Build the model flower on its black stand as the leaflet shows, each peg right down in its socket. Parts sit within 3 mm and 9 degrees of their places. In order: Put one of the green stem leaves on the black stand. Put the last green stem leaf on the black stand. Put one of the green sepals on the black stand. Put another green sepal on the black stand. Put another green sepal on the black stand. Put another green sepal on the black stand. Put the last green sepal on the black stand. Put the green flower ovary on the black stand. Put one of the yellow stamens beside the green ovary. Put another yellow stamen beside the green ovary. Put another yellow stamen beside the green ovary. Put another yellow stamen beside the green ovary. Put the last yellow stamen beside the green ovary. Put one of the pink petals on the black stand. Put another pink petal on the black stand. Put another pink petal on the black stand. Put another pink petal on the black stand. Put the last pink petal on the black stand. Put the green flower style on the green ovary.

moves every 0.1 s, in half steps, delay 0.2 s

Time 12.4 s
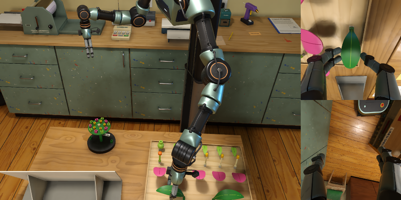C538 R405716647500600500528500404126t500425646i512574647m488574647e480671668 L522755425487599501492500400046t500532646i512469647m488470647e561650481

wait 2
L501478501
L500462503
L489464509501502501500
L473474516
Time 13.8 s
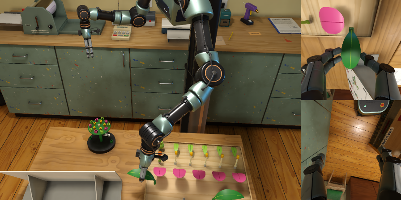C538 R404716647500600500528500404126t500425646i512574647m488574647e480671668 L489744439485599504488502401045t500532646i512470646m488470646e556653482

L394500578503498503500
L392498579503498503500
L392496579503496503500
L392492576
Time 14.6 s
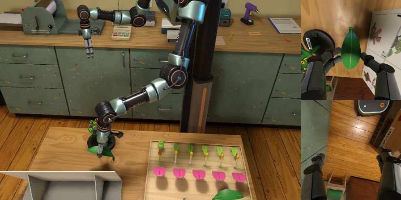C538 R405716647500600500528500404126t500425646i512574647m488574647e480671668 L439743472481598506493504400045t500532646i512470646m488470646e519667504

L401488582494502506500
L411490595493506504500
L429496607494510503500
L445500614496514499500
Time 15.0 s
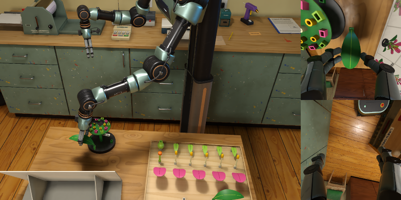C538 R405716647500600500528500404126t500425646i512574647m488574647e480671668 L419741487478597503492501400045t500532646i512470646m488470646e506665513

L461510612496516496500
L474514592496514499500
L488520558499508499500
L497520523500504500500t500493499
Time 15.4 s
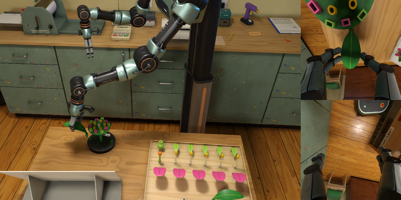C538 R405716647500600500528500404126t500425646i512574647m488574647e480671668 L408742510479598502483498402045t500532646i512470646m488470646e495662526

L503512503
hold
hold
hold
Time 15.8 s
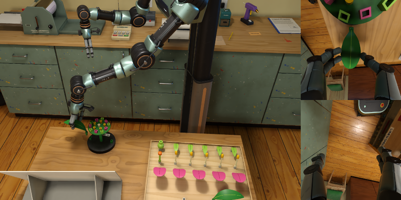C538 R405716647500600500528500404126t500425646i512574647m488574647e480671668 L407746515480598502480497402045t500531646i512470646m488470646e492660530

hold
hold
L504498499
L506498497
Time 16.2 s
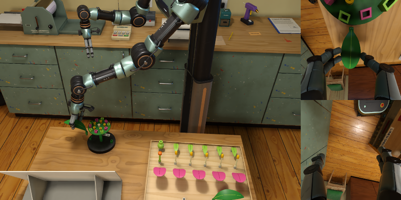C538 R405716647500600500528500404126t500425646i512574647m488574647e480671668 L407746515479598502480498402044t500531646i512470646m488470646e492660530

hold
hold
hold
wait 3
L510500498
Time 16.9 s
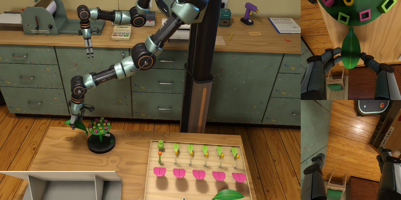C538 R405716647500600500528500404126t500425646i512574647m488574647e480671668 L407746515479598502480498402044t500531646i512470646m488470646e492660530

L518502496499500499500
L523504494
L521502495497498500500
hold
hold
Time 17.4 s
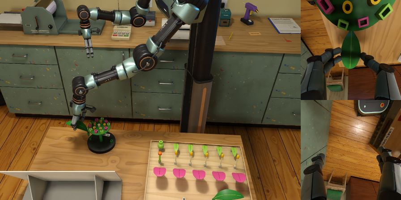C538 R405716647500600500528500404126t500425646i512574647m488574647e480671668 L410747514480598501480497402044t500531646i512470646m488470646e495662530

hold
hold
hold
hold
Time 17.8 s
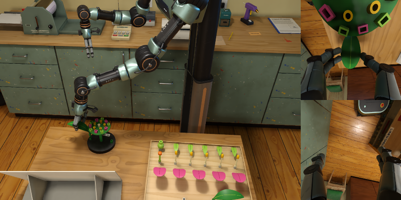C538 R405716647500600500528500404126t500425646i512574647m488574647e480671668 L411747514480598500481496402044t500531646i512470646m488470646e496663531

L503498500
L503502500
L503504500
L503506500
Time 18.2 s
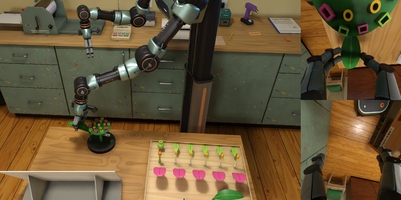C538 R405716647500600500528500404126t500425646i512574647m488574647e480671668 L411747514480598500481496402044t500531646i512470646m488470646e496663531

L504506499
L504506499
L504508499
L504508501
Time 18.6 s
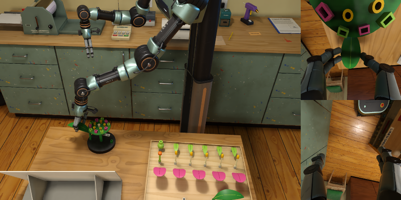C538 R405716647500600500528500404126t500425646i512574647m488574647e480671668 L411749513480598500481496402044t500531646i512469646m488470646e495663530

L503506500
L503506500
L503504500
hold
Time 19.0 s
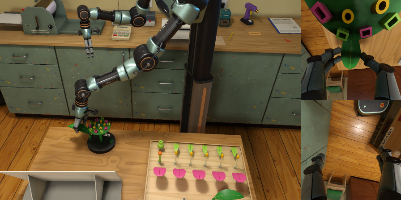C538 R405716647500600500528500404126t500425646i512574647m488574647e480671668 L411751513480598500481496402044t500531646i512469646m488470646e495662530

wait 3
L506500500
hold
L503496500
hold
L503498500
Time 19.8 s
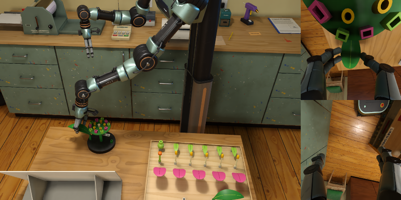C538 R405716647500600500528500404126t500425646i512574647m488574647e480671668 L411751514480598500481496402045t500531646i512469646m488470646e494662530

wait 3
Lt500495499i500503500m500503500
Lt500498500i500501500m500501500
Lt500501500i500499500m500499500
Lt500502500i500498500m500498500
Lt500503500i500497500m500497500
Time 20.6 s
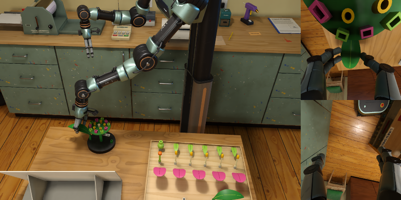C538 R405716647500600500528500404126t500425646i512574647m488574647e480671668 L411751514480598500480496402046t500532646i512469647m488469647e494661530

Lt500504500i500496500m500496500
Lt500506500i500495500m500495500
L503496500
hold
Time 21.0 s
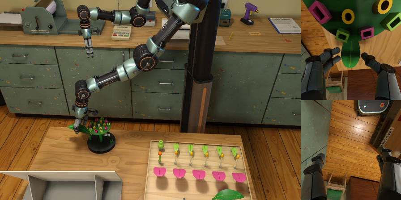C538 R405716647500600500528500404126t500425646i512574647m488574647e480671668 L411752514480598500481496402053t500535646i512466647m488466647e494662530

Lt500501500
L503494500
L506484500
L510470498
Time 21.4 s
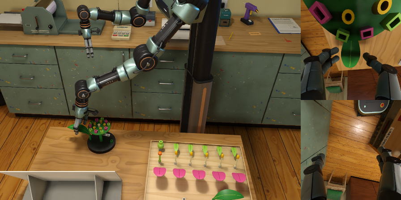C538 R405716647500600500528500404126t500425646i512574647m488574647e480671668 L411751514480598500481496402059t500539646i512463647m488463647e494662530

L518456493504490499500
L531444480508474497500
L553440457517442494500
L575444437524412493500
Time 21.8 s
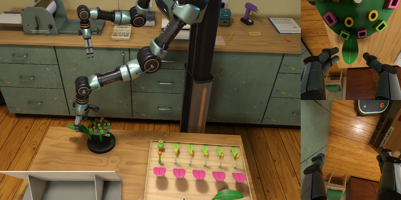C538 R405716647500600500528500404126t500425646i512574647m488574647e480671668 L413745513481598501485498401059t500539646i512463647m488463647e499665531

L592462422527402490500
L603480417525402486500
L611498418520416486500
L615510422513430487500
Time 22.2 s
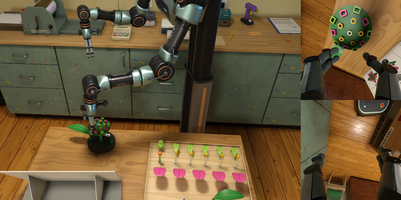C538 R405716647500600500528500404126t500425646i512574647m488574647e480671668 L430735500484599506544513411059t500539646i512463647m488463647e512671523

L621518425510444487500
L622520429507450487500
L619520432505454489500
L621520430503452489500
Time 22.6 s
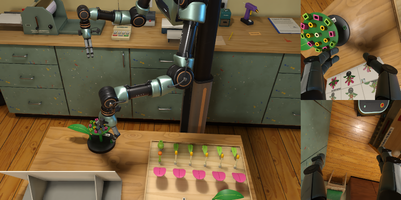C538 R405716647500600500528500404126t500425646i512574647m488574647e480671668 L454737484490599509582513444059t500539646i512463647m488463647e531672509

L619516432503448486500
L616512432503442486500
L616508432501438484500
L621508430501434484500
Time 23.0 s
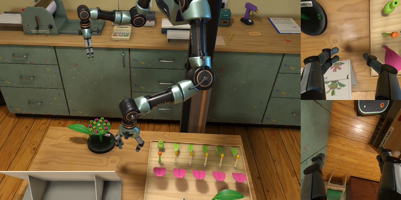C538 R405716647500600500528500404126t500425646i512574647m488574647e480671668 L482742467497600509599505483059t500539646i512463647m488463647e555663493

L621508430501432484500
L619508435498436484500
L619508438497440486500
L625508437496442487500
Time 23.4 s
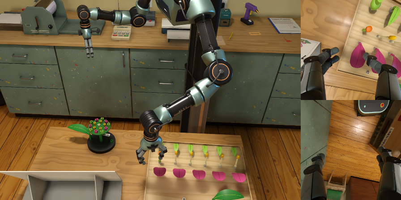C538 R405716647500600500528500404126t500425646i512574647m488574647e480671668 L504744454503600509597495526059t500539646i512463647m488463647e565653485

L624506439493444487500
L625506437493444487500
L622506440491444489500
L624504445489442492500
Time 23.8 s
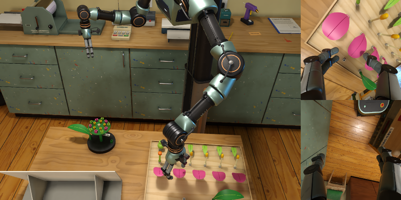C538 R405716647500600500528500404126t500425646i512574647m488574647e480671668 L533746439510599508573488568059t500539646i512463647m488463647e574639477

L625504446487442493500
L629504447486442495500
L620504454484446496500
L611504460484450496500
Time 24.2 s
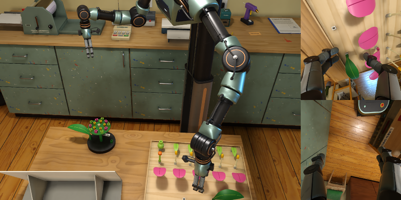C538 R405716647500600500528500404126t500425646i512574647m488574647e480671668 L559747427512599504538491592059t500539646i512463647m488463647e578634476

L580504475489462497500
L549502487492476500500
L524500495
L510498501
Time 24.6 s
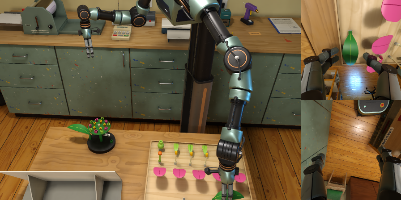C538 R405716647500600500528500404126t500425646i512574647m488574647e480671668 L577748420513599500509499600059t500539646i512463647m488463647e579635477

L503498503499500499500
hold
L500498503
hold
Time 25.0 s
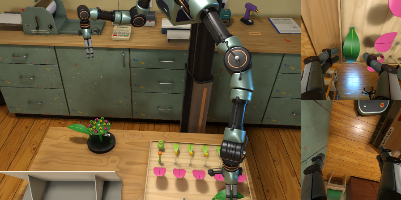C538 R405716647500600500528500404126t500425646i512574647m488574647e480671668 L578749420513599499508500600059t500539646i512463647m488463647e579635478

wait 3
L500498503
L499496504
hold
hold
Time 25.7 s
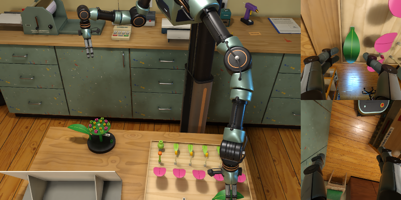C538 R405716647500600500528500404126t500425646i512574647m488574647e480671668 L578749420513599499508500600059t500539646i512463647m488463647e579635478

hold
L503508503
L504518504
L506524503
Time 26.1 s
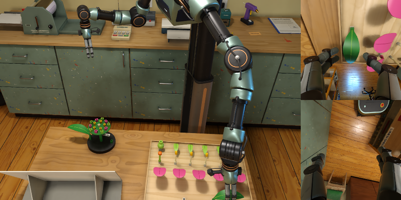C538 R405716647500600500528500404126t500425646i512574647m488574647e480671668 L578749420513599499508500600059t500539646i512463647m488463647e579635478

L506522503
L504518504
L503510506
L503504503
